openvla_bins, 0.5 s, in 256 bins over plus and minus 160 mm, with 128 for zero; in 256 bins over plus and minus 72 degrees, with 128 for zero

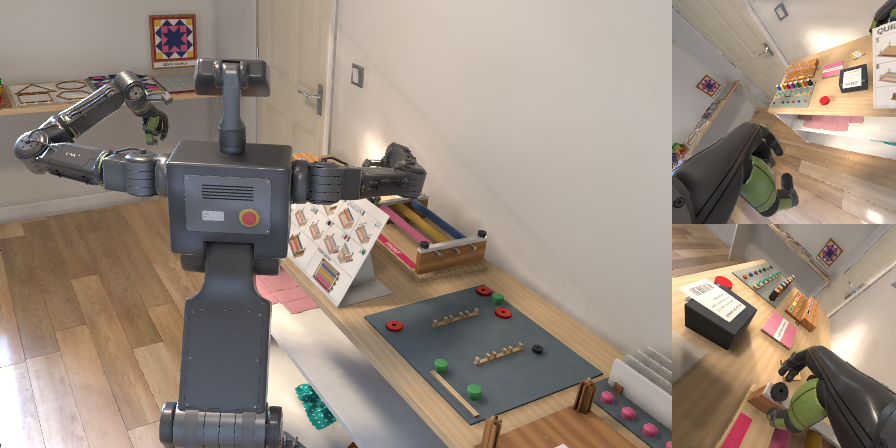R 120 -87 2305, -6 90 44, -49 -41 77, 47, tips 15 15 125, 23 79 126, 6 77 126, -10 40 66, -21 39 60. L -524 -237 1980, -5 90 44, -26 41 -87, 16, tips 17 -26 107, 17 -69 108, 6 -44 74, -10 -40 66, -22 -39 60. Base. Camera 1857, 6 -90 -44

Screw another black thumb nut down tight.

128 128 128 128 128 128 89 128 132 127 128 125 127 128 124 127 127 128 128 128 128 128 128 128 128 128 128 128 42 128 128 128 128 128 128 128 128 128 128 128 128 128 128 128 128 128 128
